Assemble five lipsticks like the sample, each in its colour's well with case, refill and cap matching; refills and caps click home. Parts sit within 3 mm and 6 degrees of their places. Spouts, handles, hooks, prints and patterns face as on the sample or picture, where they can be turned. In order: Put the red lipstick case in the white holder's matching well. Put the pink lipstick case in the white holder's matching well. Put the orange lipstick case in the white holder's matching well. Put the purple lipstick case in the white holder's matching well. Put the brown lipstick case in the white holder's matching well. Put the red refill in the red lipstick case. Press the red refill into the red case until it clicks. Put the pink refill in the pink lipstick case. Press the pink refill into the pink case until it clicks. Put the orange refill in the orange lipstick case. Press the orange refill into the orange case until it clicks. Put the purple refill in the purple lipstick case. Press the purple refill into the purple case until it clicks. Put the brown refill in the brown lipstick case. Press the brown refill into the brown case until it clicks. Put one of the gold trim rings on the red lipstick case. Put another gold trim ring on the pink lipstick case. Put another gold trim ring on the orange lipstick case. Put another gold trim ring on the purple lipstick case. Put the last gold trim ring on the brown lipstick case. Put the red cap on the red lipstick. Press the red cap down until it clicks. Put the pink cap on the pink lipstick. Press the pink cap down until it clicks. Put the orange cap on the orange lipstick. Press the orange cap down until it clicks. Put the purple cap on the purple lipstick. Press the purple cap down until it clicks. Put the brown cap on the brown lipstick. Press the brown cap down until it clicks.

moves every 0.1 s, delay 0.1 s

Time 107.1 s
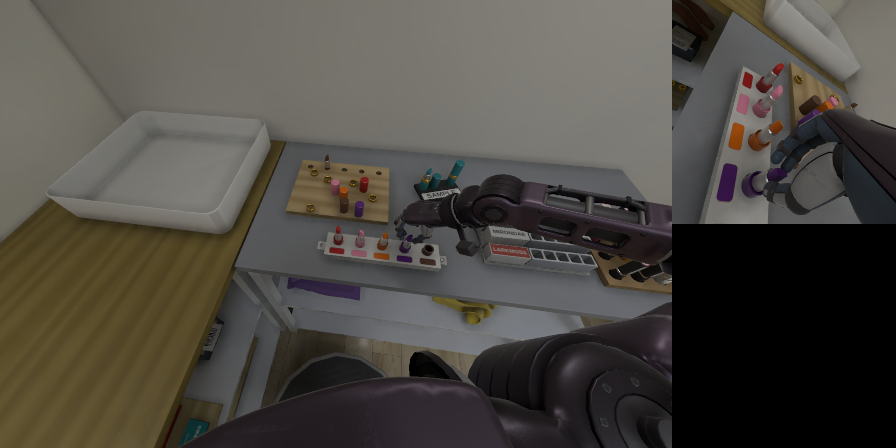C555 R540616324500600500417500555016t512525604i520554605m505554605r492534555l482533549e610555271 E486554

Ri500495500m500495500
Rt500503500i500494500m500495500
Rt500499500i500494500m500499500
Rt501502499i500498499m500499499
R500502500t501510497i499497498m500496498r500500499l500501499
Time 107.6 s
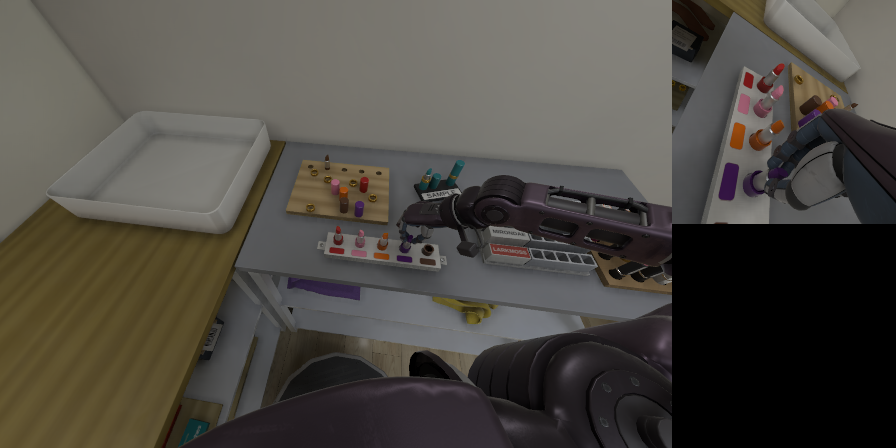C555 R541616323500600501417500555008t512527604i520547606m505548606r492533555l482532550e610555271 E486554

R500505500t502513496i499496498m500495498r500500497l500500498
R500507500i499495498m500494497
R500510499t501513496i498494498m499493497l501500498
R501512499499500499500t502514495i498493497m499492496r500500498l501501498
Rt502516494i498492497m499491496r500500498
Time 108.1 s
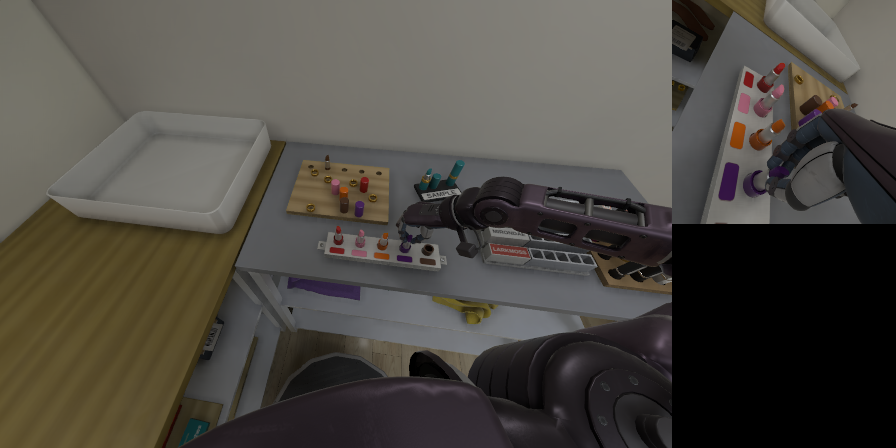C555 R541617324499600501416499555005t512529604i520547605m505548605r492533553l482533548e610555272 E486554

Rt503517494r500500498l500500498
Ri498492497r500500498l500500498
R501510500r500500498
hold
R501507500
R500502500r500501499l500501499
R500501500
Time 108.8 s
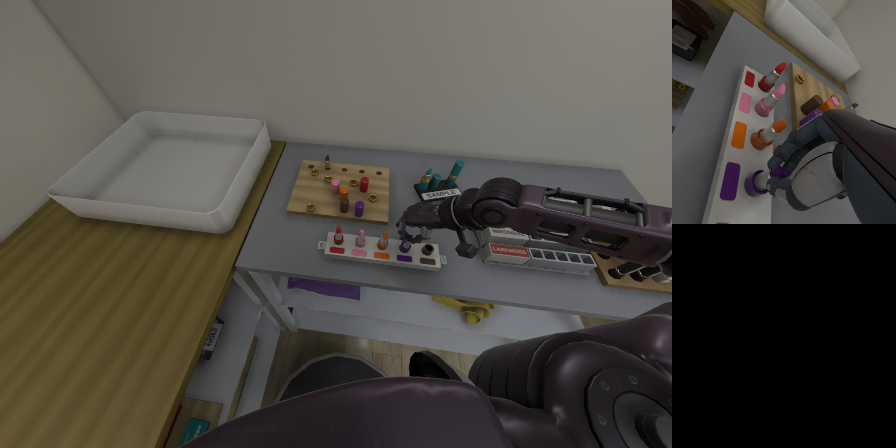C555 R541617324500600501416499555005t512530603i520546605m504548605r492533549l482533544e610555272 E486554

hold
Rr499501499l500501499
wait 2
R499500500500500500500
Rt502516494m500490495r500501499
hold
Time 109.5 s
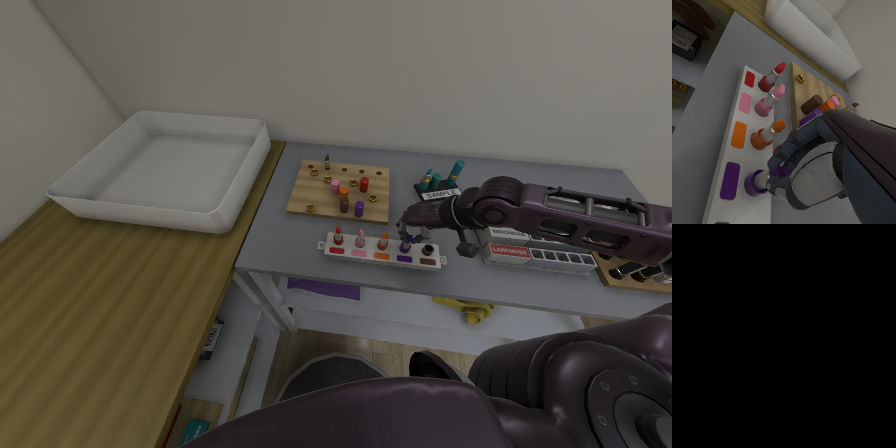C555 R541617323500600501416500555005t512530604i520547605m505549605r491535548l482535543e610555271 E486554

hold
Rt501511496i498494498m500493497
Rt500503499i500498499m500498499
Rt500499500i500501500m500501500
Rt500497500i500503500m500504500
Rt500495500i500507500m500506500r500500501
Rt501490500i500512500m500510500l500499501
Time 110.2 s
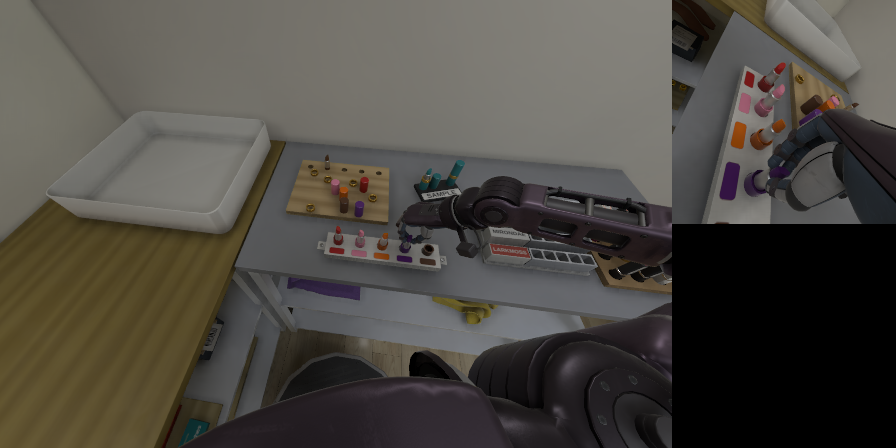C555 R541617323500600500416500555008t512528604i520549605m505550605r491536547l482535543e610555271 E486554

Rt501493501i500511500m500507500r500498505l500498505
Ri500505500r500499504l500499503
Rl501498503
Ri500499500r500499503l501499503
R499499500
R499494500r500499502
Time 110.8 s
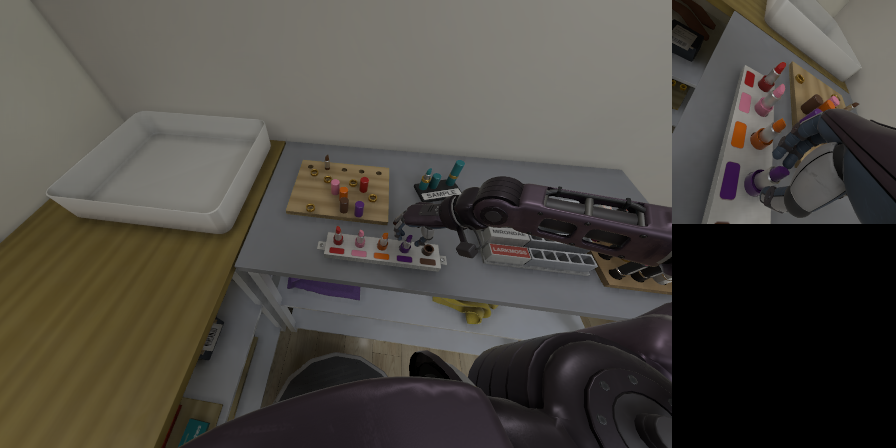C555 R541617323500600500416500555027t513520605i520559605m505559605r492534552l482532547e610555271 E486554

R499488500r500500502l500500501
R497482503
R493480508500501500500l500500501
R490483513500502500500
R488487517500503500500
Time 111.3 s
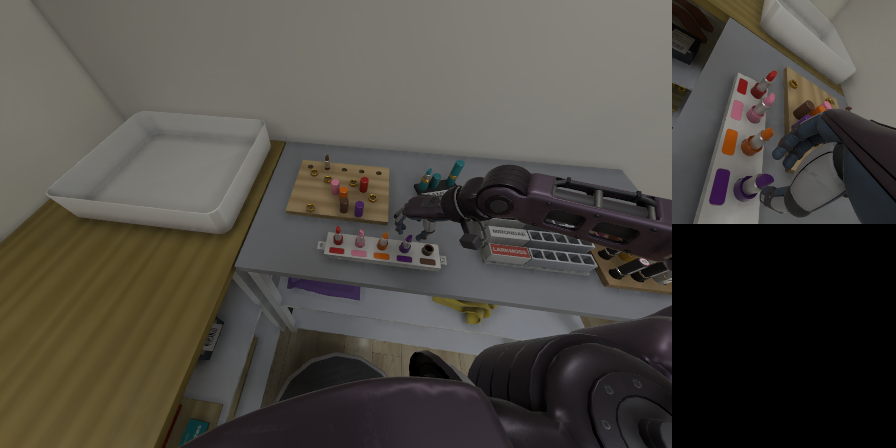C555 R540611325500600501417500555027t513520605i520559605m505559605r492533555l482532550e610554272 E486554

R486490519500504500500
R486492520500504499500
R485494520500504500500
R485495521500503500500
R485497520500503500500
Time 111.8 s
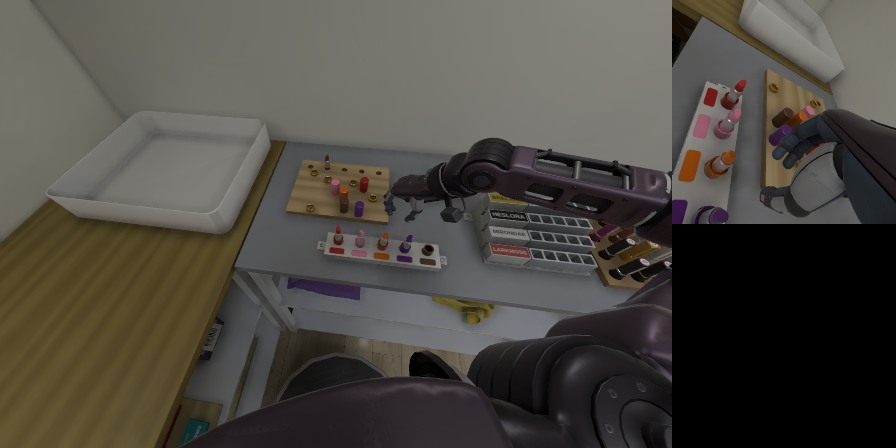C555 R534606334500600500420500560027t513520605i520559605m505559605r492533555l482532550e606553282 E486554

R486497520500503500500
R486497521500504500500
R485498521501504500500
R485499520501504500500
R485499520501504500500e485494518
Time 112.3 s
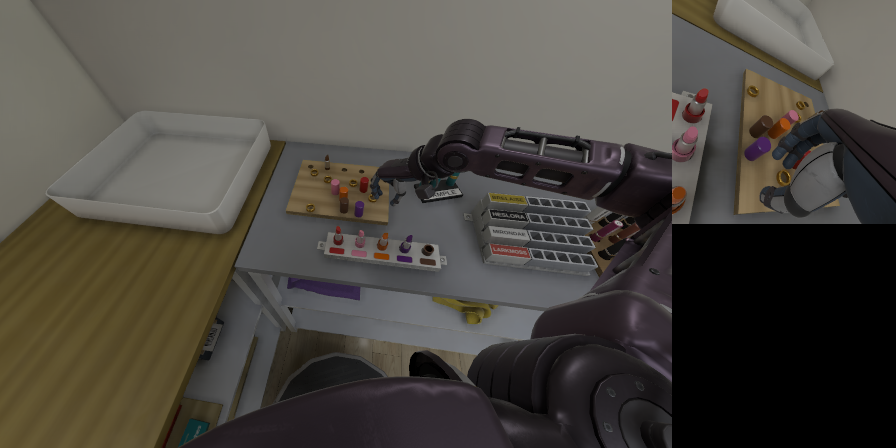C555 R527604344500600500424500565027t513520605i520559605m505559605r492533555l482532550e599551293 E486554

R486499520500504500500e485493518
R485499520500503500500e484496518
R485500520500503500500
R485501520501504500500
R486500520501504500500
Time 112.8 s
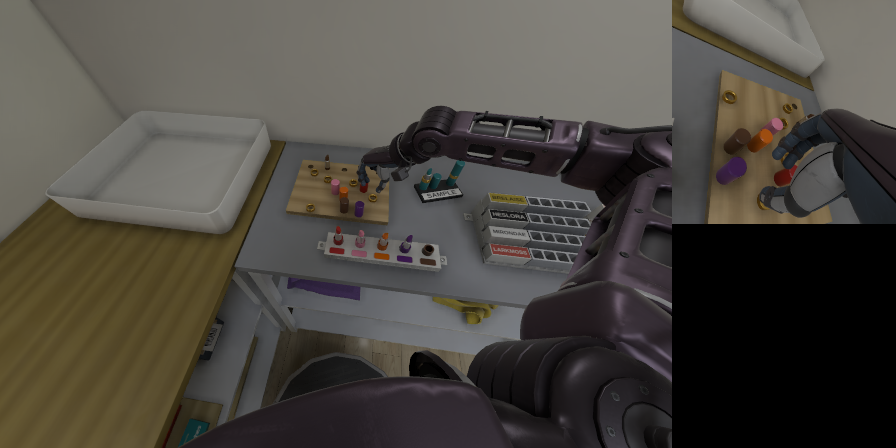C555 R520604355500600499428500569027t513520605i520559605m505559605r492533555l482532550e591549302 E486554

R486500520501503500500
R485501520500503500500
R485501520500504500500
R485501520500504500500
R486501520501504500500
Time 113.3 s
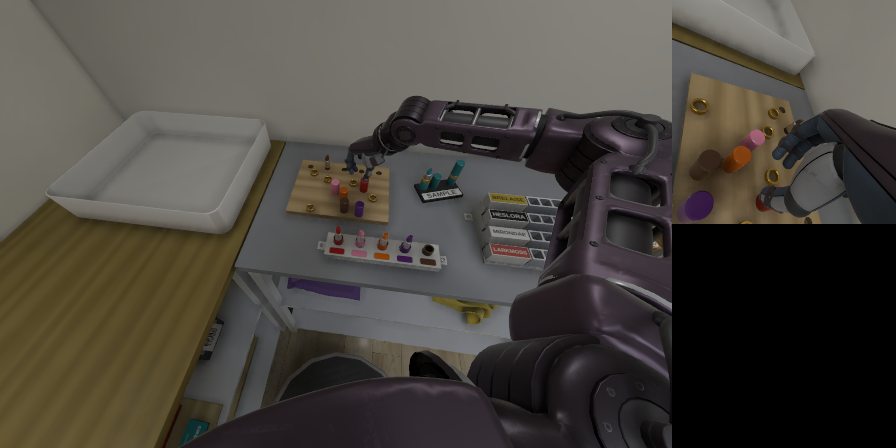C555 R513605365500600499432500574027t513520605i520559605m505559605r492533555l482532550e582550310 E486554

R486502520501504500500
R486502519501503500500
R486502519500503500500
R486502519500504500500e477499512
R486502520501504500500
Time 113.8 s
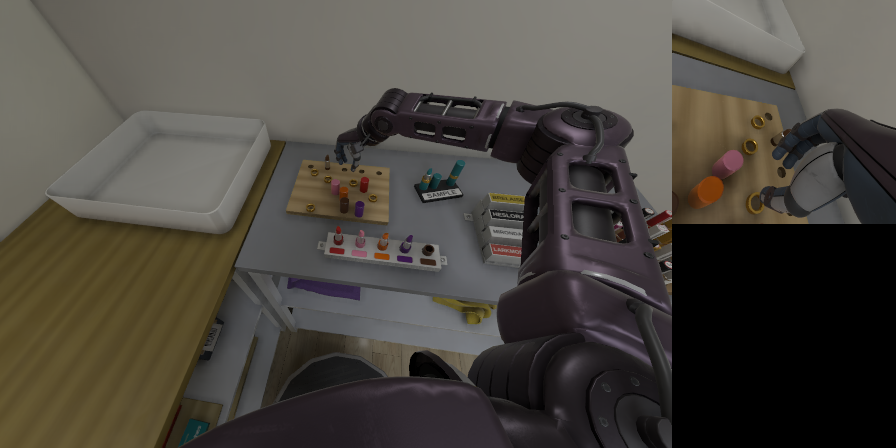C555 R506606375500600500437500577027t513520605i520559605m505559605r492533555l482532550e573551316 E486554

R485502520501503499500
R486503519501503499500
R486504519500504500500
R486504519501504500500
R485505520501504500500
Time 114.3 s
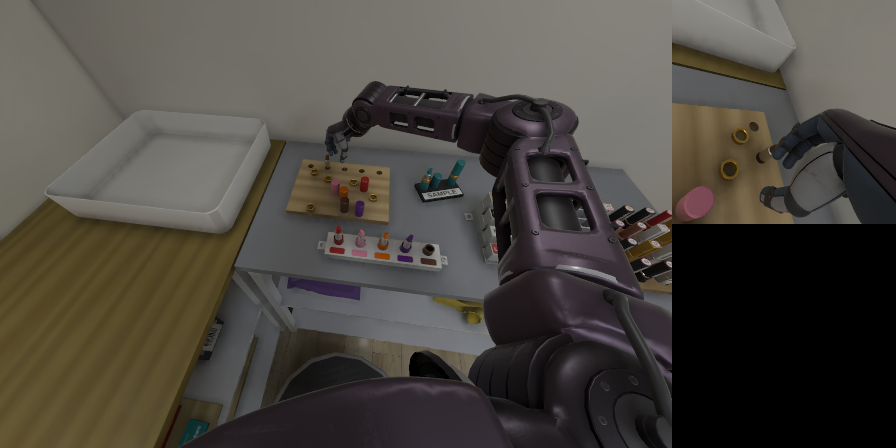C555 R500607386500600500442501581027t513520605i520559605m505559605r492533555l482532550e561551321 E486554

R485505519501503500500
R486506518500503500500
R490507515500503500500
R493507511
R496504505501501500500
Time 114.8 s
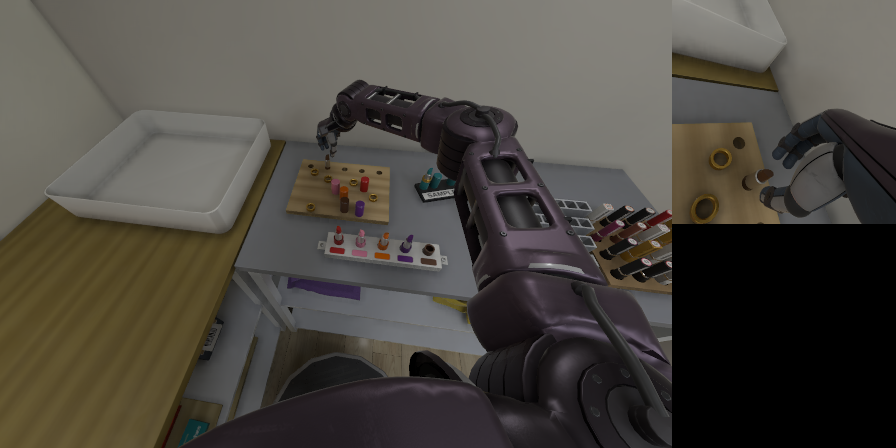C555 R493611395500600499446501584027t513520605i520559605m505559605r492533555l482532550e547556324 E486554

hold
R499499499
hold
hold
R499502499
R499506498
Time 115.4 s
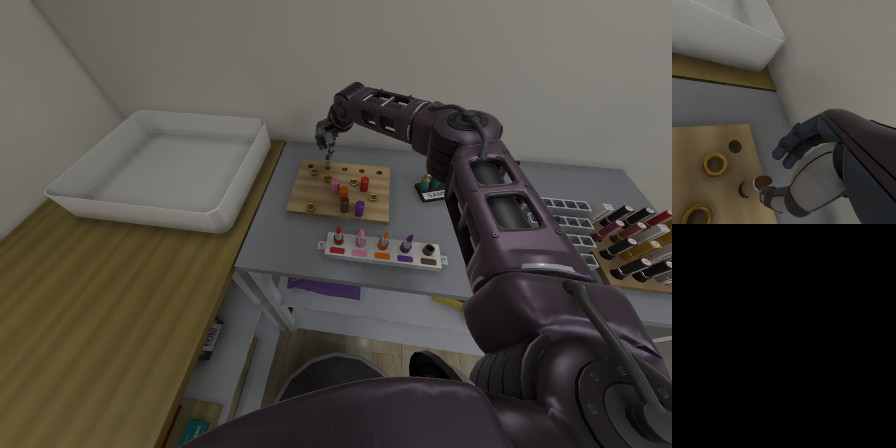C555 R492612397500600500447500585027t513520605i520559605m505559605r492533555l482532550e544557324 E486554

R500513498
R500519499
R500520499
R499516499
R499510499
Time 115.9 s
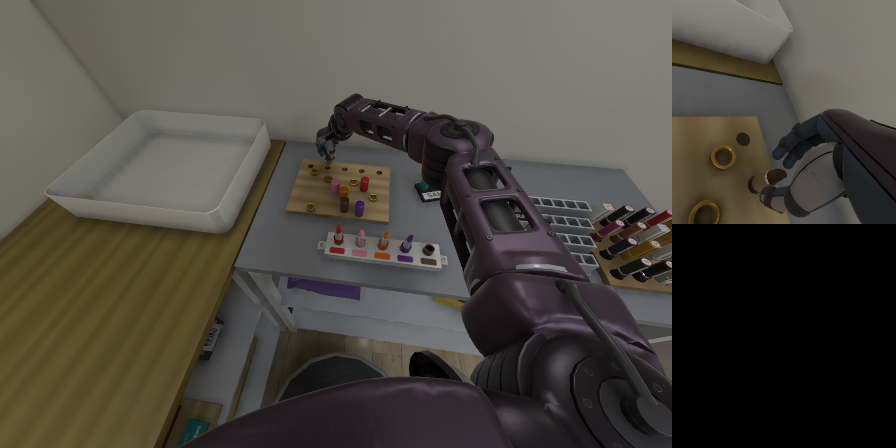C555 R492619397500600500447500585027t513520605i520559605m505559605r492533555l482532550e543561324 E486554

hold
hold
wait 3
R500498498
hold
hold
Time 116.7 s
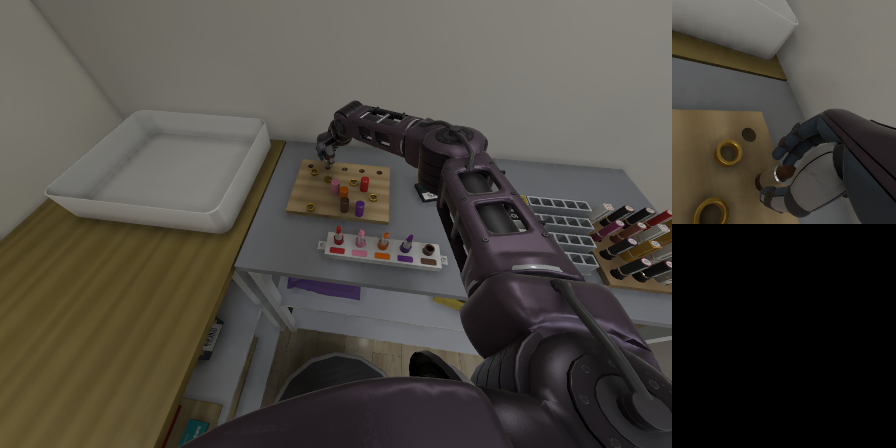C555 R492621397500600500447500585027t513520605i520559605m505559605r492533555l482532550e543563324 E486554

hold
R499499498t500506500i500495500m501495500
hold
Rt500506500i500495500m500495500
Rt500505500i500495500m500494500
Rt500505500i500495500m500494500
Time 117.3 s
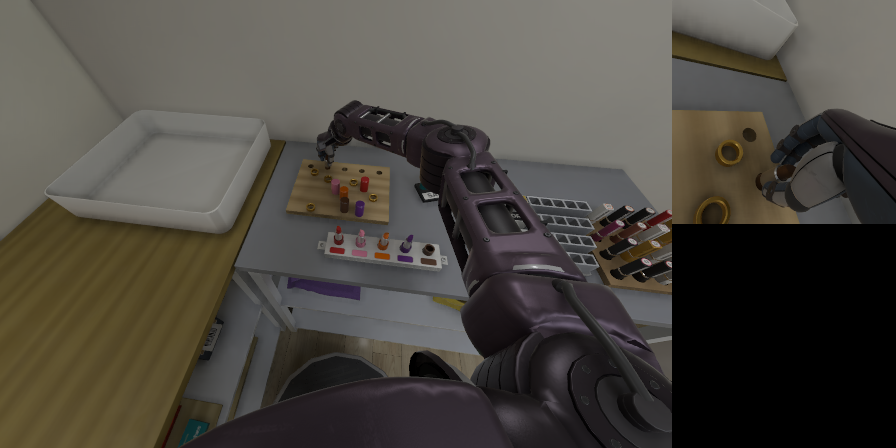C555 R492621397500600500447500585016t513525605i520554605m506554605r492533555l482532550e543562324 E486554

Rt500505500i500495500m500494500
Rt500500499i500494500m500500499
Ri500494500
Rt500508498i499498499m500495498
Rt501515496i498497498m499492498r500501498l500501498
